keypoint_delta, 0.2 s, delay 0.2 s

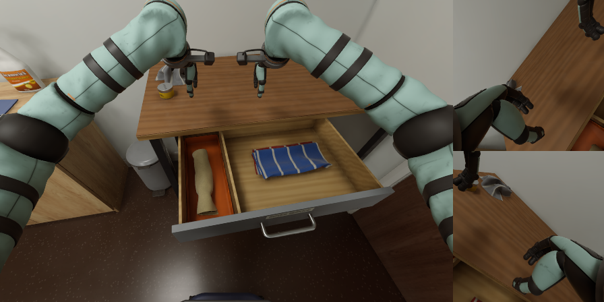R 93 279 460, 0 100 0, 0 0 100, 35, tips 12 16 104, 18 63 105, 3 63 105. L -98 278 460, -1 100 0, 0 0 -100, 35, tips 12 -16 104, 18 -63 105, 3 -63 105. Base. Head 0 36. Camera 530, 0 77 64, 100 0 0

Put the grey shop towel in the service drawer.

R500500500t500500500i500500500m500500500 L500500500t500500500i500500500m500500500 B477609474
